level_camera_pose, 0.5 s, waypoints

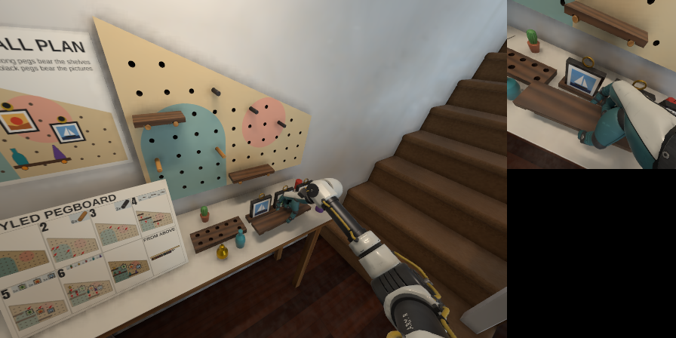R 155 570 541, -29 94 -18, -52 1 86, 34, tips 15 14 124, 15 81 125, 6 45 63, -10 42 56, -22 42 51. Base. Head -30 27. Camera 645, 3 55 84, 100 -6 0
R539642385471594482448501586034t500500500i500500500m500500500r500500500l500500500 B500500500 E500500

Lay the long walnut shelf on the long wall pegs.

R516618383472594479444502583019t502526495i503474495
